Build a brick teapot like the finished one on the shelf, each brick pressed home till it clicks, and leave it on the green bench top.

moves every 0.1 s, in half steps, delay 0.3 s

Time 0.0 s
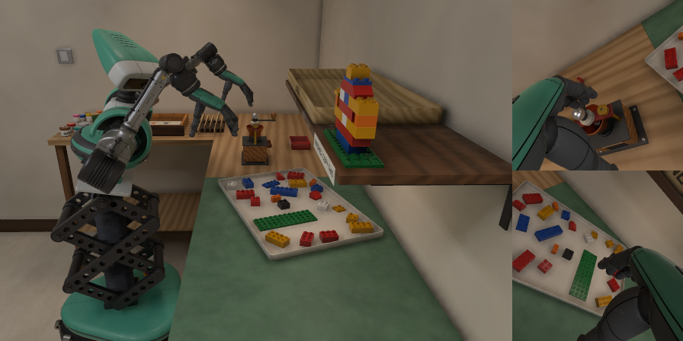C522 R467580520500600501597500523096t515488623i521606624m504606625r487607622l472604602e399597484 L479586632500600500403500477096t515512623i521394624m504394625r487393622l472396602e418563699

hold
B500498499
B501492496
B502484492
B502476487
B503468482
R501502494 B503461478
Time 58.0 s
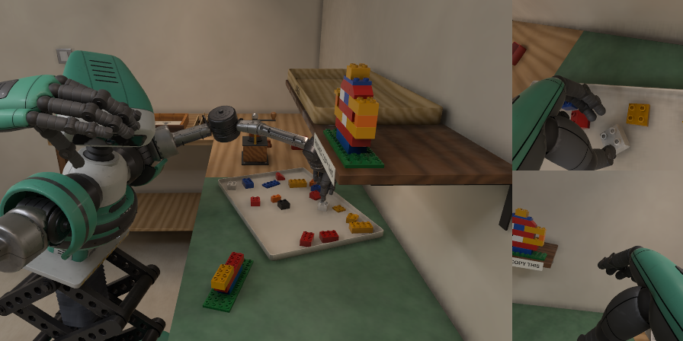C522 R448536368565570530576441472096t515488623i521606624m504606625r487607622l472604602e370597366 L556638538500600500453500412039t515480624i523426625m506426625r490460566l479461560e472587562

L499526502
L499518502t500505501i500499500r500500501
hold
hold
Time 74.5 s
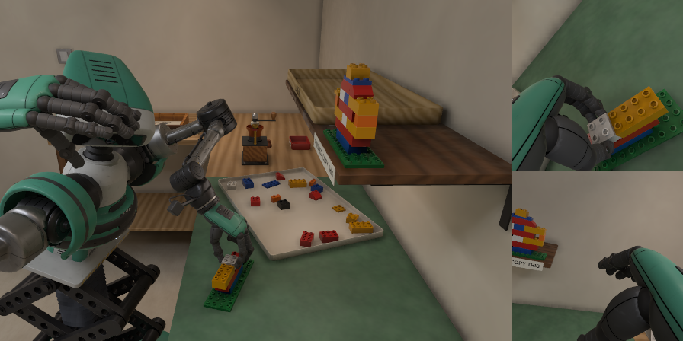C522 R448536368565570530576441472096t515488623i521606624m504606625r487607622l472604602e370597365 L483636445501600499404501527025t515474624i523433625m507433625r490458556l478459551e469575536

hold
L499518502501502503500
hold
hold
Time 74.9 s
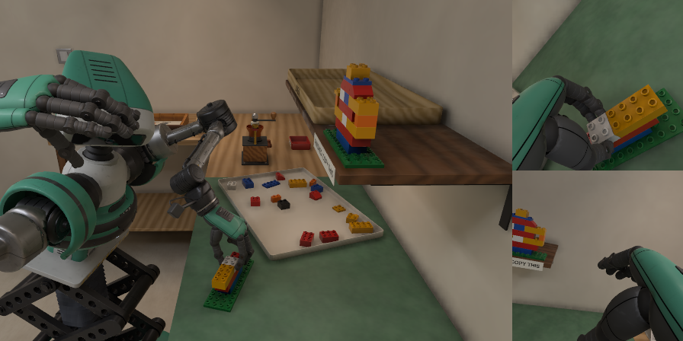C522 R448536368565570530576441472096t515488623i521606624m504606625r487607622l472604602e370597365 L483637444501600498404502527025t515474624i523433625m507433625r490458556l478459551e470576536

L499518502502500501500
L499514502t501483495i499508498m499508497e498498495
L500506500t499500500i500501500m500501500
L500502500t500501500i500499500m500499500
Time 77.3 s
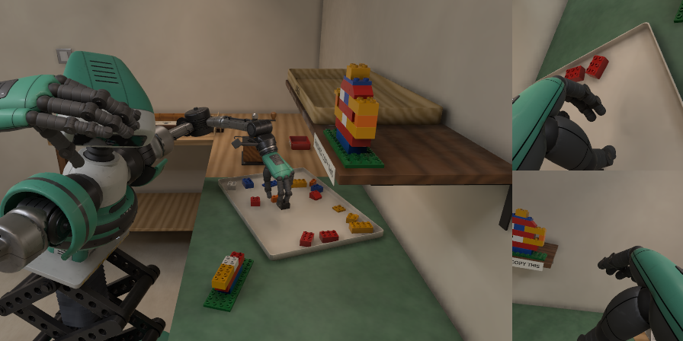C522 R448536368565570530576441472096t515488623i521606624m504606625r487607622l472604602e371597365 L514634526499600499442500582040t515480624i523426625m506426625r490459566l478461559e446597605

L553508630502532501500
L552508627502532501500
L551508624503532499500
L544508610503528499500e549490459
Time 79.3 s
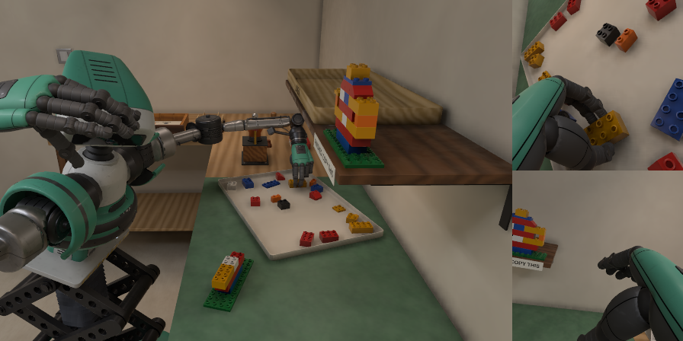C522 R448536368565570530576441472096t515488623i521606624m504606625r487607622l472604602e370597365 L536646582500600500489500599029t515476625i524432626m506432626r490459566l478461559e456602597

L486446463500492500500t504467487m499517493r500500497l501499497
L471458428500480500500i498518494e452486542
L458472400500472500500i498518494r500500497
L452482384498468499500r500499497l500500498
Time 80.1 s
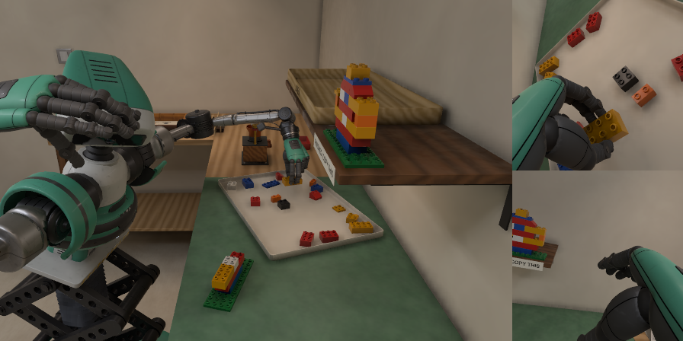C522 R448536368565570530576441472096t515488623i521606624m504606625r487607622l472604602e370597365 L529635564500600501472499596025t515473624i523432625m506432625r490459559l479460554e446600605

L449490376497466501500e510480492
L449488376497466501500r499499499l500499499
L449488376498466499500
L449488376498466499500
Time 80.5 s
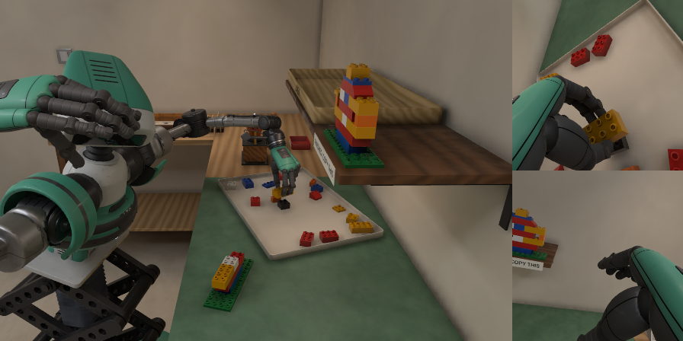C522 R448536368565570530576441472096t515488623i521606624m504606625r487607622l472604602e370597365 L518634535500600500448500585025t515473624i523432625m506432625r490458557l478459551e442599608

L449488376498466499500e551458446
L451488377497466501500e558452430
L451488377497466501500e559446413
L449488376497466501500e560446393
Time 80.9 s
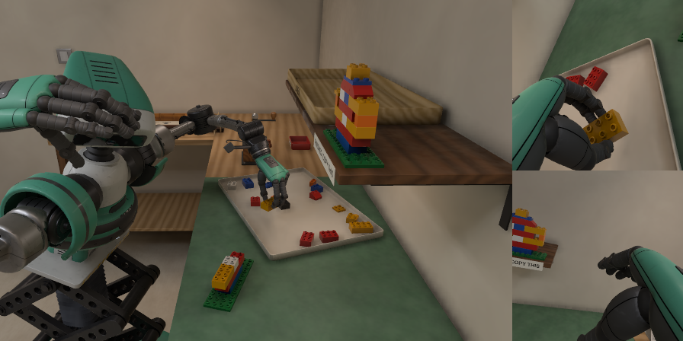C522 R448536368565570530576441472096t515488623i521606624m504606625r487607622l472604602e371597365 L508631510501600500429501571025t515473624i523432625m506432625r489457556l478458551e449594602

L449490376500466500500e554446382
L451486377498466499500e544448370
L451490381498466499500e532456361
L454492389498468499500e517460365
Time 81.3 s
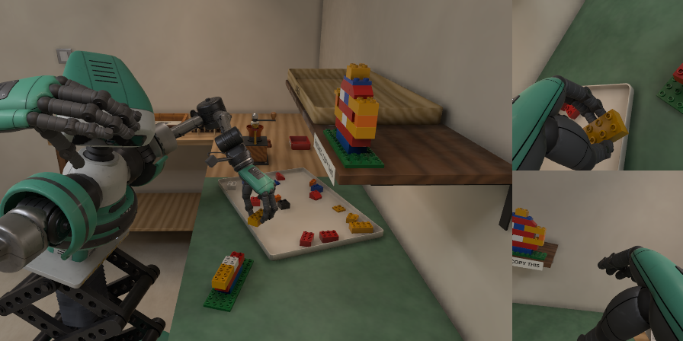C522 R448536368565570530576441472096t515488623i521606624m504606625r487607622l472604602e371597365 L500630488500600499416501555025t515473624i523432625m506432625r489457556l478458551e461584585

L461498407498474499500
L472502432498482499500
L483502464
L494502489500496500500
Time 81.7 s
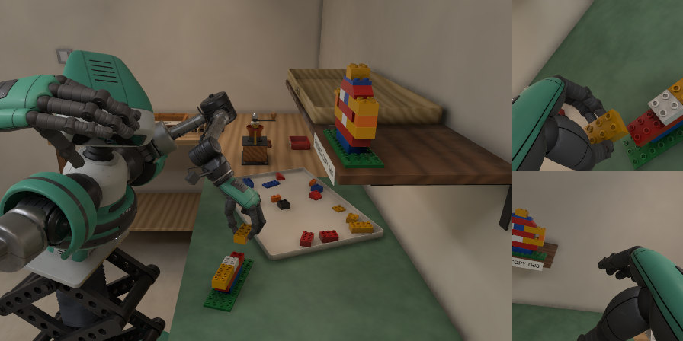C522 R448536368565570530576441472096t515488623i521606624m504606625r487607622l472604602e370597365 L489627461501600499405501532025t515473624i523432625m506432625r489457556l478458551e468574558

hold
L499500502500500500500
hold
L499504502
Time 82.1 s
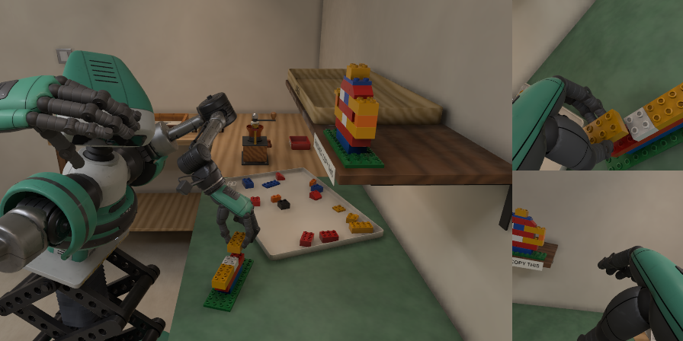C522 R448536368565570530576441472096t515488623i521606624m504606625r487607622l472604602e370597365 L487628454501600499403501526025t515473624i523432625m506432625r489457556l478458551e469573546

L497516507499502502500
L496526509
L497530503499502502500
L498524499
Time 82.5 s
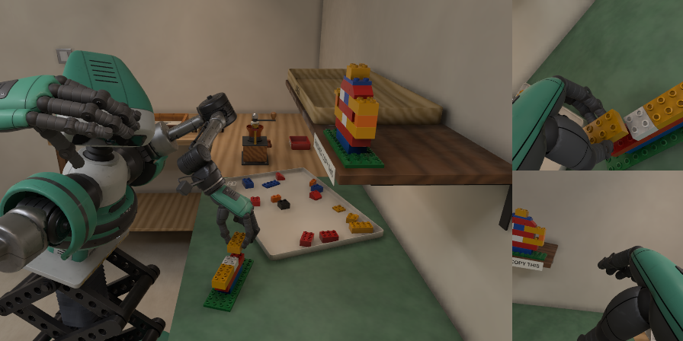C522 R448536368565570530576441472096t515488623i521606624m504606625r487607622l472604602e370597365 L487629454501600499403501526025t515473624i523432625m506432625r489457556l478458551e469573547

L499516497
L498510499
L500508500
L499510502
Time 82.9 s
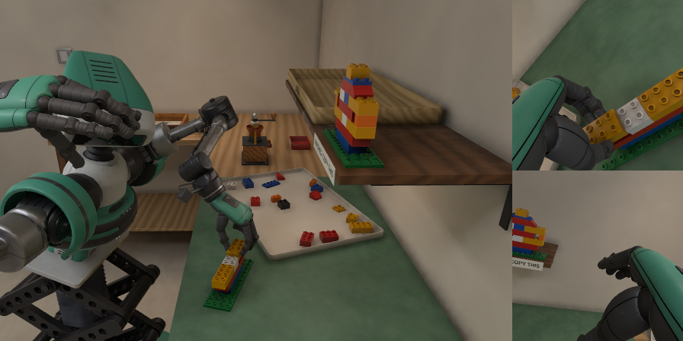C522 R448536368565570530576441472096t515488623i521606624m504606625r487607622l472604602e370597365 L486634455500600498404501527025t515473624i523432625m506432625r489457556l478458551e470575547

L499514502
L500522500e502504496
L500530500e501502494
L500528500e502506495
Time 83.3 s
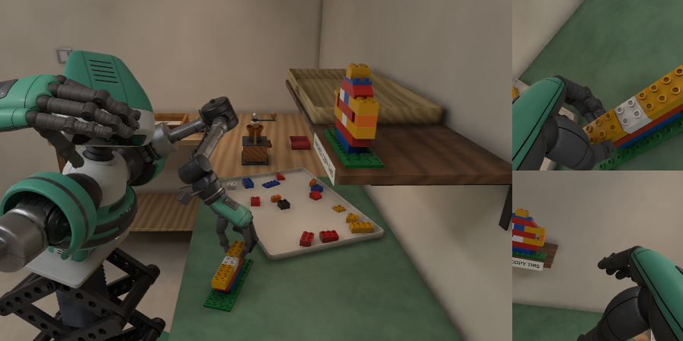C522 R448536368565570530576441472096t515488623i521606624m504606625r487607622l472604602e370597365 L486635455500600498404501527025t515473624i523432625m506433625r489457556l478458551e470576547

L499526502
hold
hold
L499512502t502482495i499508498m500508498
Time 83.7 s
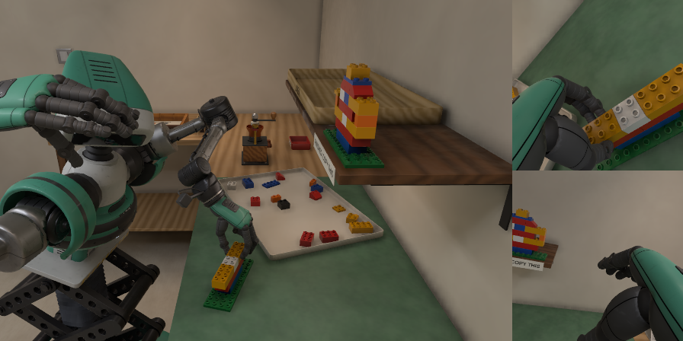C522 R447535368565570530576441472096t515488623i521606624m504606625r487607622l472604602e370597365 L486637455501600497404502527025t515473624i523433625m506433624r489457556l478458551e470576547

L499502502t500499500i500500501m500500501
L499500502t500501500i500499500m500499500
L499494502t500501500i500499500m500499500
L499472502t500501499i500498499m500499499
L501448507500502500500t500502500i500498500m500498500
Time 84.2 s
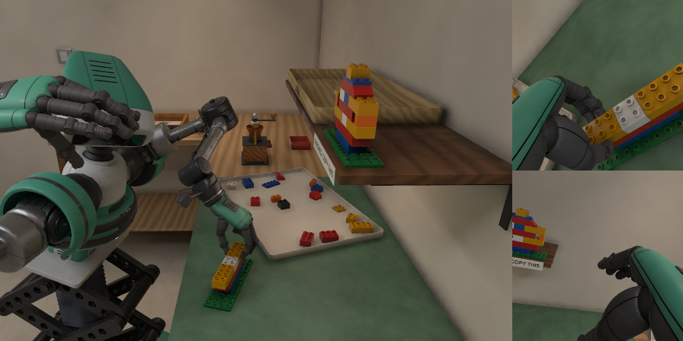C522 R448536368565570530576441472096t515488623i521606624m504606625r487607622l472604602e370597365 L486637455501600498404501527027t515474624i523432625m507432624r489457556l478458551e470576547

L514448542500512500500t500506500i500495500m500494500r500500503l500501503e490486557
L528466583500522500500t500505501i500497501m500496501r500501504e488502604
L540488615500530500500t500503500i500498500r500502507l501502506e483526639
L543502627502534501500l501501503e472542650
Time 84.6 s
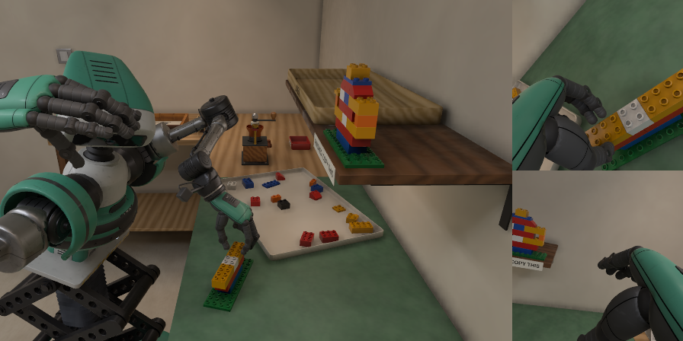C522 R448536368565570530576441472096t515488623i521606624m504606625r487607622l472604602e371597365 L486632455500600498404501528031t515476624i523430625m507430624r489457556l478458551e470574548

L543512632502534501500r500499503e458554646
L542514629502534501500r500500502l500500502e446558634
L542516629502534501500r500500502e436562621
L544516630500536500500e429560604
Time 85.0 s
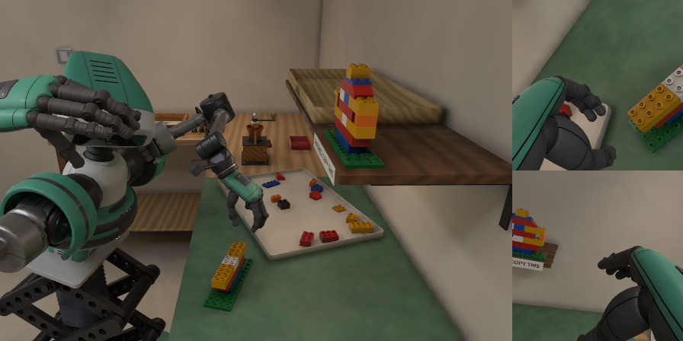C522 R448536368565570530576441472096t515488623i521606624m504606625r487607622l472604602e371597365 L493628476500600499411501545039t515481624i523427625m507426625r490459563l478460556e466578573

L545516633500536500500r500500501l501500502e426554585
L545518633502536501500r500501501
L544516630502536501500
L543516627503536499500
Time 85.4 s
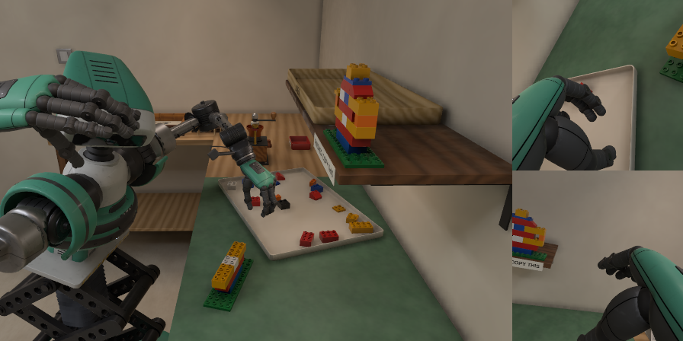C522 R448536368565570530576441472096t515488623i521606624m504606625r487607622l472604602e370597365 L501631502500600499424501565039t515481624i523427625m507426625r490459565l478460558e453590598

L542516625503534499500
L538516619501532498500
L532516598500526500500
L524512572501520498500
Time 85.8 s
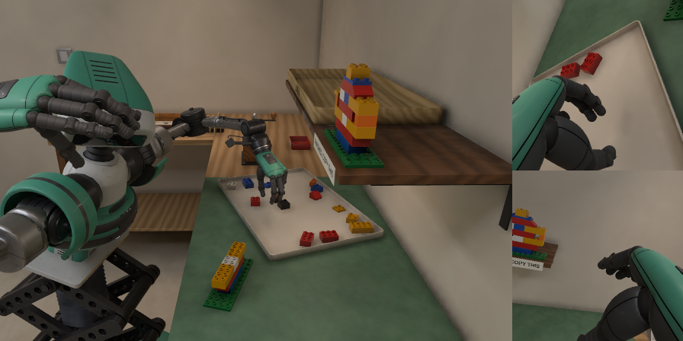C522 R448536368565570530576441472096t515488623i521606624m504606625r487607622l472604602e370597365 L509634528499600499442500582039t515481624i523427625m507426625r490460566l479461559e440599609

L513508539503512499500
hold
L502500501
hold
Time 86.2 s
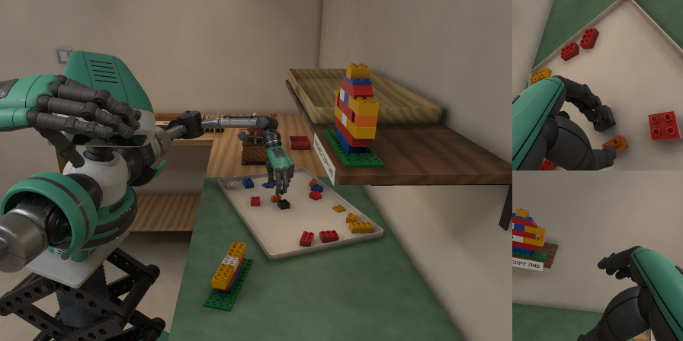C522 R448536368565570530576441472096t515488623i521606624m504606625r487607622l472604602e370597365 L516637549500600499459501591039t515481624i523427625m507426625r490460566l479461559e436602611

hold
Lt500495500i500504500m500505500
Lt500490500
Lt500496500i500504500m500505500
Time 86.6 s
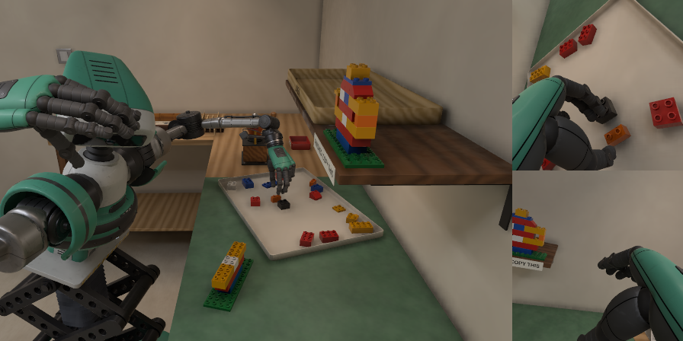C522 R448536368565570530576441472096t515488623i521606624m504606625r487607622l472604602e370597365 L516638551500600500460500592039t515481624i523427625m507426625r490460566l479461559e437602611

Lt500497500i500504500m500505500
Lt500497500i500504500
Lt500497500i500504500
Li500501500m500502500
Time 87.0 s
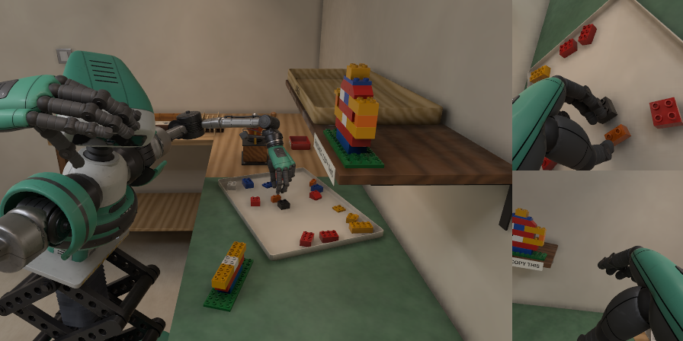C522 R448536368565570530576441472096t515488623i521606624m504606625r487607622l472604602e371597365 L516638551500600500460500592028t515474624i523431625m507432625r490460566l479461559e437602611

Lt501489497i500505499m499507498r500499498l500500498
Lt500499500i500501500m500501500r501500500l500501500
Lt501492498i500505499m500504499r500500499l500500499
Lt499505502i500498501m500496501r500500501l500500501
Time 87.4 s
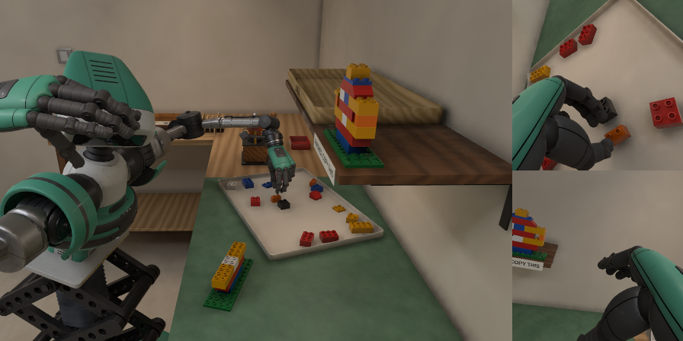C522 R448536368565570530576441472096t515488623i521606624m504606625r487607622l472604602e371597365 L516638551500600500460500592021t515471624i523435625m507436625r490460566l479461559e437602611

Lm500497501
hold
Lt500502500
hold
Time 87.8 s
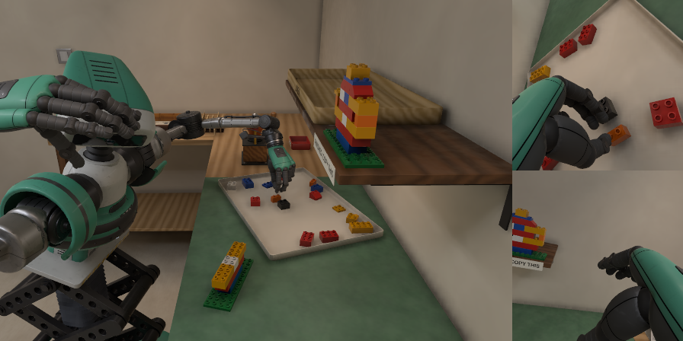C522 R448536368565570530576441472096t515488623i521606624m504606625r487607622l472604602e371597365 L516638551500600500460500592015t515467624i523437625m506437625r490460565l478461559e437602611

L497502501
L497516503500498500500
L496530505500496500500
L498536504
L499532502
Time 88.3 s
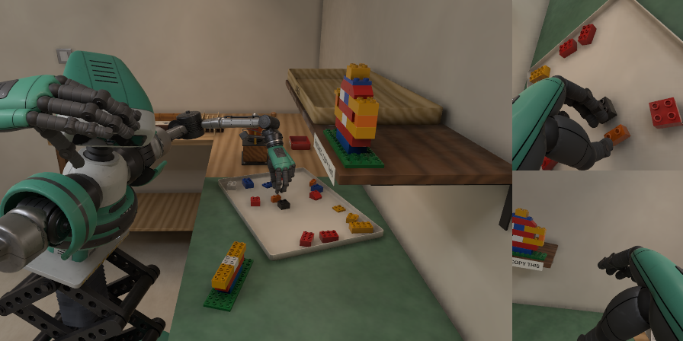C522 R448536368565570530576441472096t515488623i521606624m504606625r487607622l472604602e371597365 L516638551500600500460500592020t515471624i523435626m506435625r490460566l478461559e437602611

L498518499
L498506499
hold
hold
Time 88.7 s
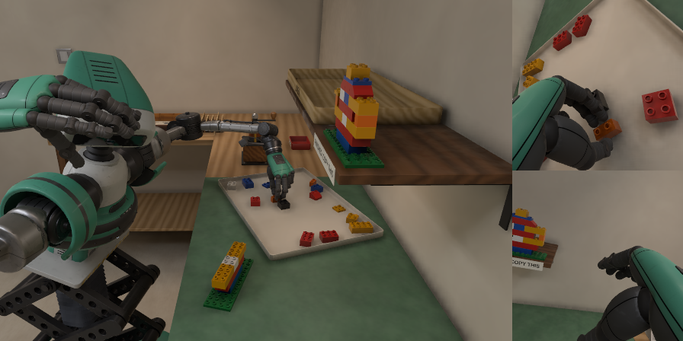C522 R448536368565570530576441472096t515488623i521606624m504606625r487607622l472604602e371597365 L516645551500600500459500591020t515471624i523435626m506435625r490460566l478461559e435604612

Lt500495500i500506500m500505500
hold
Li500506500m500506500
Lt500501500i500502500
Lt501490497i499506498m500505498r500500499l501500499
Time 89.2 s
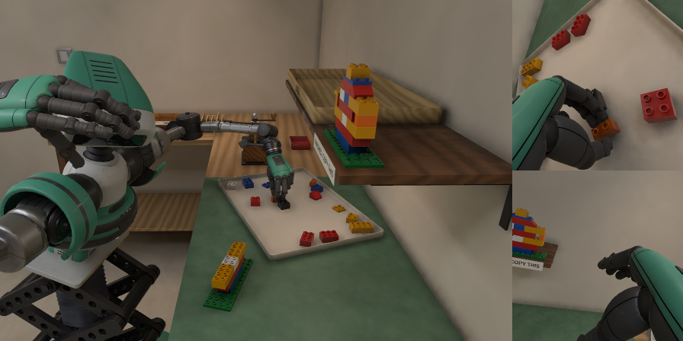C522 R448536368565570530576441472096t515488623i521606624m504606625r487607622l472604602e371597365 L516645551500600500459500591016t515469624i523438626m506438626r490460566l478461559e435604612

Lt502478492i498510496m499509495r500500497l501500497
Lt504469487i498514494m499512493
Lr500500497
L500486500t503472488i498515494m499513494r500500497l500500498
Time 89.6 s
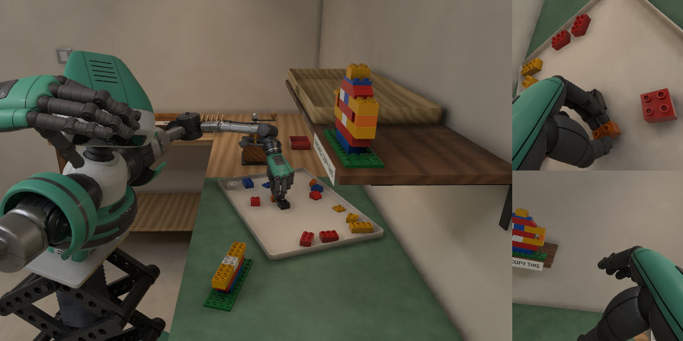C522 R448536368565570530576441472096t515488623i521606624m504606625r487607622l472604602e371597365 L516645551500600500459500591012t515468624i523441626m506441626r490460565l479461559e435604612

L500462500l501500498
L493448481500504500500r500500497l501499498e511482496
L483450446499512502500r500499497l500499498
L470462412499520502500
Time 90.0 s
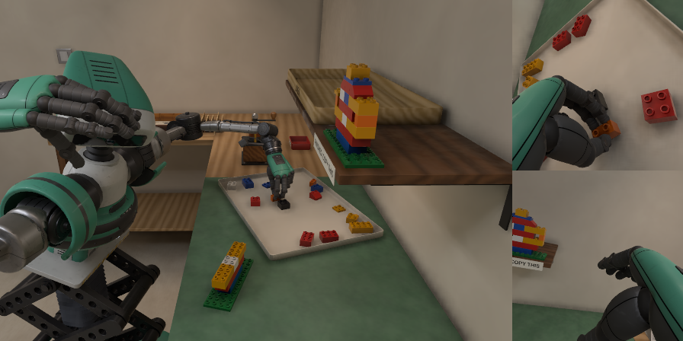C522 R448536368565570530576441472096t515488623i521606624m504606625r487607622l472604602e371597365 L516643551500600500459500591010t515466624i524441625m506441625r490460561l479461556e435604612

L465476389499524502500r500499497l500500498
L460482381498526499500e547480469
L459482378498526499500r500499498l500499498e550476461
L459482378497528501500e554474454
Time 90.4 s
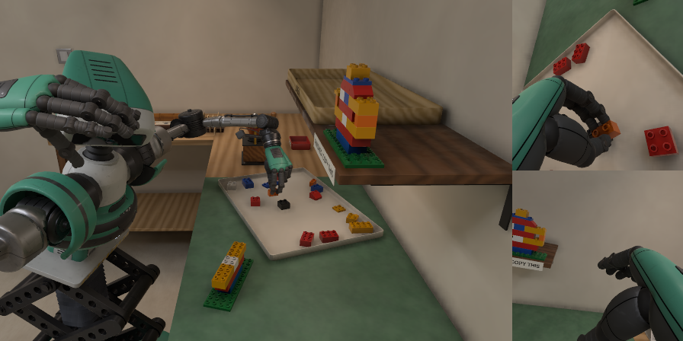C522 R448536368565570530576441472096t515488623i521606624m504606625r487607622l472604602e370597365 L512635539499600500468500595010t515466624i524441625m505441625r490459558l479460553e439600610

L460482376497528501500e557476447
L459484378497528501500r499498499e559476437
L457486377497526501500e557478432
L460484376497526501500e558480421
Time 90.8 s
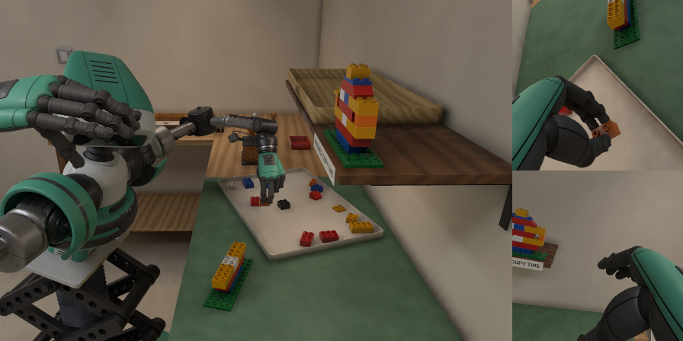C522 R448536368565570530576441472096t515488623i521606624m504606625r487607622l472604602e371597365 L504631514499600499486501599010t515466624i524441625m505441625r490458556l478459551e449596602

L459484378498526499500e554482415
L460484381498526499500e548480410
L460486385497526501500e541480404
L466494401497522501500
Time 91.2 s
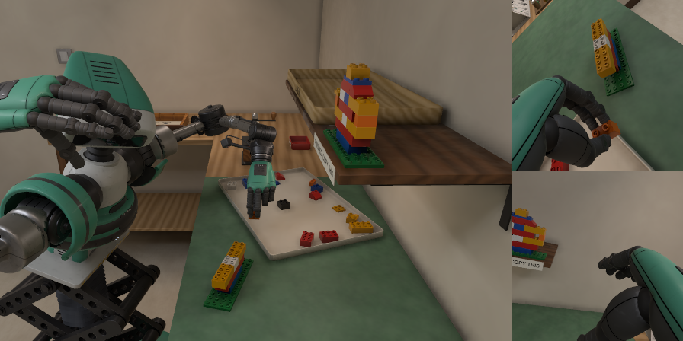C522 R448536368565570530576441472096t515488623i521606624m504606625r487607622l472604602e371597365 L496628489498600499505501600010t515466624i524441625m505441625r490457556l478459551e461591588

L474506422497518501500
L483508451498510499500
L493506477
hold
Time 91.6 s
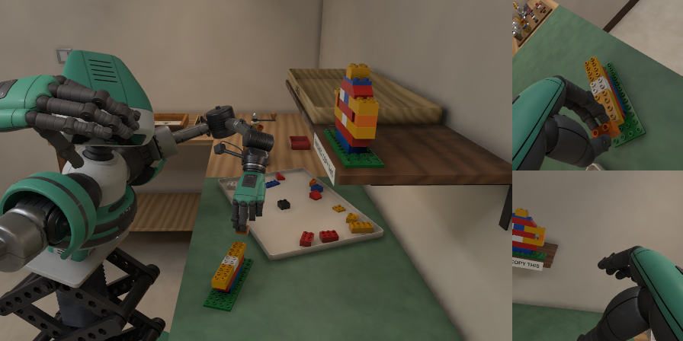C522 R448536368565570530576441472096t515488623i521606624m504606625r487607622l472604602e370597365 L489626467498600499522502598010t515466624i524441625m505441625r490457556l478459551e470587570

hold
hold
L498502504
L498504504
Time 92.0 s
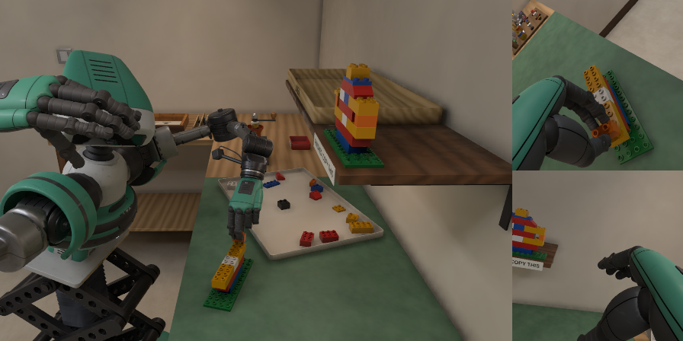C522 R448536368565570530576441472096t515488623i521606624m504606625r487607622l472604602e370597365 L488627462498600498525502597010t515466624i524441625m505441625r490457556l478459551e472588564

L498506504
L499508502
L500506500
L501504498
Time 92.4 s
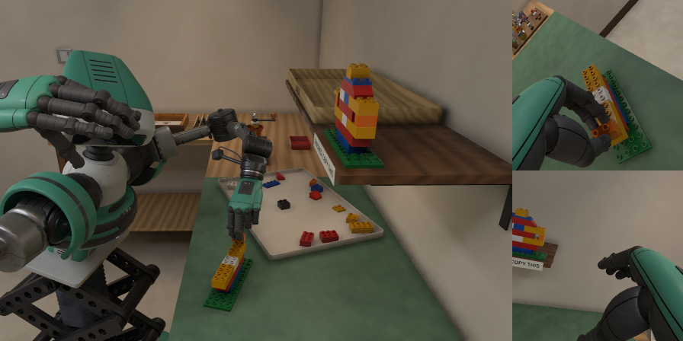C522 R448536368565570530576441472096t515488623i521606624m504606625r487607622l472604602e370597365 L488628462498600498525502597010t515466624i524441625m505441625r490457556l478459551e472588564

L502502496
L502502496
L501502498
L500504500
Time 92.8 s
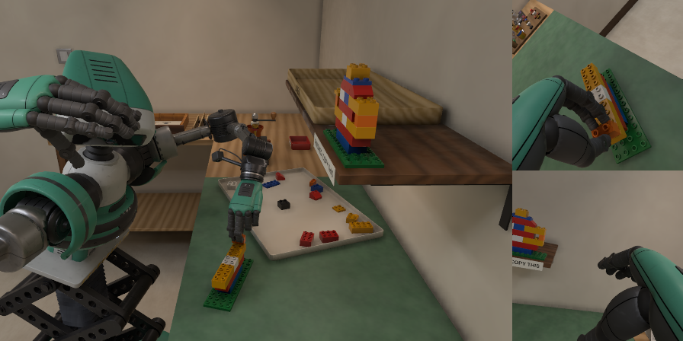C522 R448536368565570530576441472096t515488623i521606624m504606625r487607622l472604602e370597365 L488629462498600498525502597010t515466624i524441625m505441625r490457556l478459551e472589565

L499506502
L498510504
L499514502
L499516502
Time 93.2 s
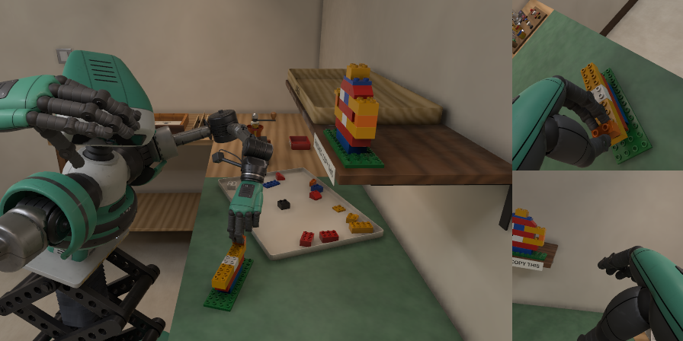C522 R448536368565570530576441472096t515488623i521606624m504606625r487607622l472604602e370597365 L488629462498600498525502597010t515466624i524441625m505441625r490457556l478459551e472589564

hold
hold
Li497516493
hold
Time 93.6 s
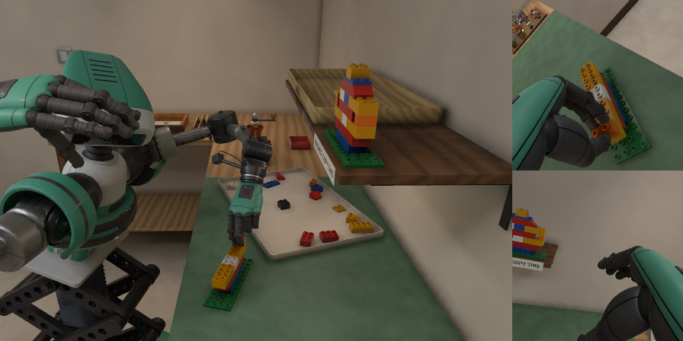C522 R448536368565570530576441472096t515488623i521606624m504606625r487607622l472604602e370597365 L488630462498600497525503597009t514466624i524441625m505441625r490457556l478459551e473590565

hold
L499506502t502485495i498508497m500507497
L499502502t500499500i500500501m500500501
L499500502t500501500i500499500m500499500
L499494502t500501500i500499500m500499500
L500472500t500502499i500498499m500498499e497484497
L504452506t500502500i500498500m500498500e494474499
L521456540500488500500t501504500i500495500m500495500r500502504l500500502
